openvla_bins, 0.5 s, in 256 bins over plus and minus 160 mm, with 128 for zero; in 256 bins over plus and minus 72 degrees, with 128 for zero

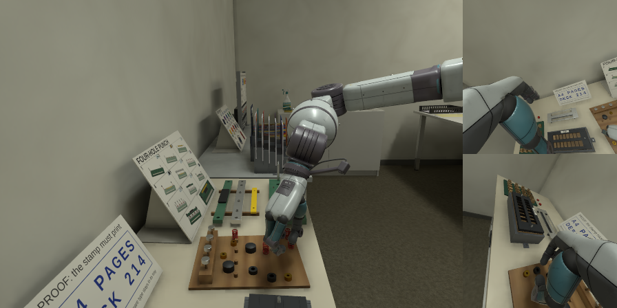R 128 220 688, 4 96 27, -70 22 -68, 13, tips 24 35 134, 26 82 135, 9 54 93. L 105 -216 358, 5 96 26, 98 -9 18, 119, tips 22 14 152, 30 -130 154, 6 -130 154. Camera 479, -4 -96 -26

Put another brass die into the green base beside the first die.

128 145 122 128 125 127 28 128 128 128 128 128 128 128 128 128 128 128 128 128 128 128 255 128 128 128 128 128 128 128 128 128
